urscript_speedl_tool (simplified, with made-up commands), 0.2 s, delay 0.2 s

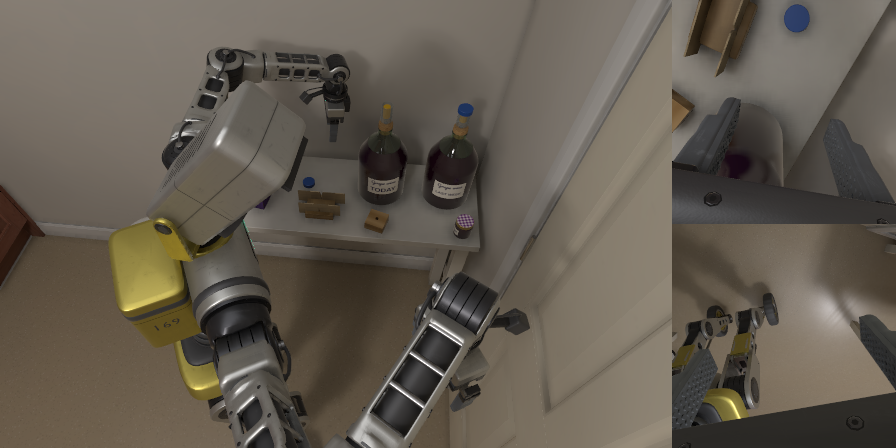R 140 709 241, 0 100 0, 37 0 -93, 110. L -33 978 1047, -9 100 -1, -10 1 99, 65. Camera 1221, -2 81 58, 100 2 0

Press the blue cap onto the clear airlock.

right: speedl(in_tool([0.000, 0.000, 0.000, 0.00, 0.00, 0.00]), a=5)
right: rq_move(0)
left: speedl(in_tool([0.092, 0.016, 0.214, 0.00, 0.32, 0.03]), a=5)
left: rq_move(104)
